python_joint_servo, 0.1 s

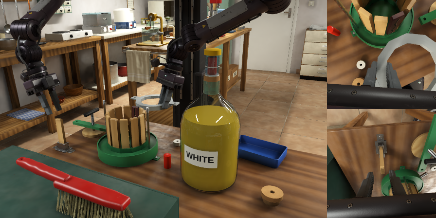R joints 63 27 -97 38 -55 20 12, 569 -241 159, -1 35 -94, -100 -1 0, 32. L joints 39 43 -96 106 -25 -50 89, 333 76 147, 29 -17 -94, -50 -87 0, 18. Torso joints 945. Base. Camera 1215 558 511, -82 -45 -36, -47 88 -3
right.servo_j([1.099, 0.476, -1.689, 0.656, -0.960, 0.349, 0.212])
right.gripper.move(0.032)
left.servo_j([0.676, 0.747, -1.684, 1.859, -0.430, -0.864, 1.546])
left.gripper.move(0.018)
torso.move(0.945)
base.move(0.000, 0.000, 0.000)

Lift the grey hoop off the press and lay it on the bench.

right.servo_j([1.085, 0.449, -1.696, 0.613, -0.948, 0.358, 0.198])
left.servo_j([0.629, 0.693, -1.806, 1.726, -0.196, -0.808, 1.425])
left.gripper.move(0.009)
torso.move(0.946)
